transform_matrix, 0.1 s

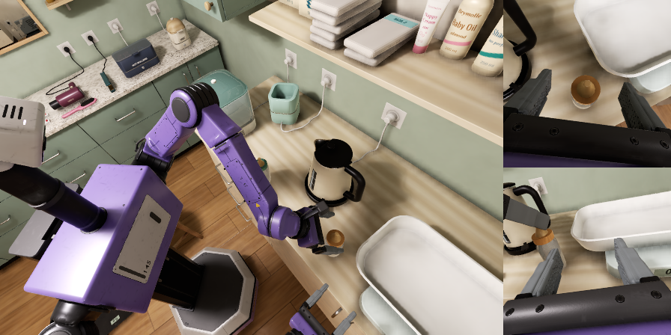R 627 -62 143, 63 75 -17, 76 -64 0, 72. L 616 112 166, 69 19 -69, 22 -97 -6, 94. Camera 555 -156 878, -24 54 -81, 97 17 -18
right matrix: 0.110 0.765 0.635 0.627 0.134 -0.644 0.753 -0.062 0.985 0.002 -0.174 0.143; gripper: 0.072
left matrix: 0.688 0.216 0.693 0.616 0.112 -0.975 0.194 0.112 0.717 -0.056 -0.695 0.166; gripper: 0.094

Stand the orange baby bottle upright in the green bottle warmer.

right matrix: 0.113 0.765 0.634 0.629 0.135 -0.644 0.753 -0.065 0.984 0.000 -0.176 0.144
left matrix: 0.499 0.259 0.827 0.610 0.121 -0.966 0.229 0.111 0.858 -0.015 -0.513 0.158
